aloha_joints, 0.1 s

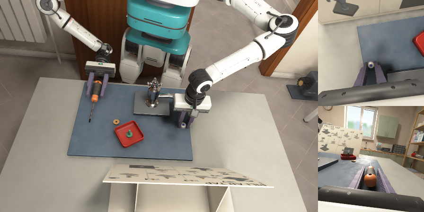R joints 49 41 -124 107 -63 -82 -53, 452 -138 26, 96 26 -6, 26 -96 0, 47. L joints 94 46 -118 98 -91 65 -112, 467 252 28, 1 0 -100, 29 -96 0, 23. Torso joints 381. Base. Camera 1007 203 811, -60 -7 -79, -28 95 12
[1.644, 0.798, -2.056, 1.702, -1.581, 1.133, -1.956, 0.18, 0.853, 0.722, -2.158, 1.860, -1.092, -1.436, -0.923, 0.36, 0.381, 0.000, 0.000, 0.000]

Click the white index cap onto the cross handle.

[1.644, 0.798, -2.056, 1.701, -1.580, 1.133, -1.956, 0.00, 0.852, 0.722, -2.158, 1.859, -1.093, -1.436, -0.922, 0.47, 0.381, 0.000, 0.000, 0.000]
